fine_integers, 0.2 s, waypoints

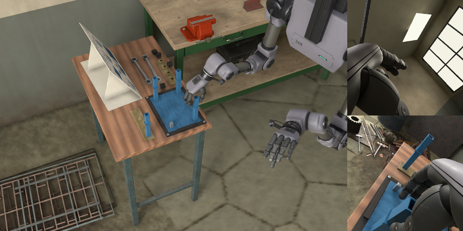R 426 -311 140, 3 4 -100, 96 -27 1, 38, tips 15 20 125, 23 73 125, 5 73 125, -11 40 65, -27 37 59. L 626 257 480, 83 35 -43, -44 -4 -90, 96, tips 15 12 123, 26 -105 124, 5 -106 125, -16 -106 122, -40 -102 103. Base. Camera 1343 612 1569, -42 -49 -76, -77 64 1
42575,-31120,14027,-24900,-18834,-720,3826,1498,1982,12465,2285,7328,12521,500,7286,12528,-1130,3981,6510,-2703,3746,5855,62640,25667,48011,-16432,12662,-6496,9600,1504,1197,12309,2592,-10542,12444,500,-10619,12530,-1612,-10633,12168,-3972,-10202,10318,0,0,0

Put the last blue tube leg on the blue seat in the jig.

43358,-31374,17627,-24891,-18836,-702,3995,1502,1891,12413,2265,7419,12528,500,7338,12538,-1130,3981,6609,-2703,3746,5955,62653,25669,47986,-16433,12660,-6499,9600,1500,1194,12310,2592,-10540,12445,500,-10616,12531,-1612,-10632,12168,-3972,-10201,10319,15,-22,-1
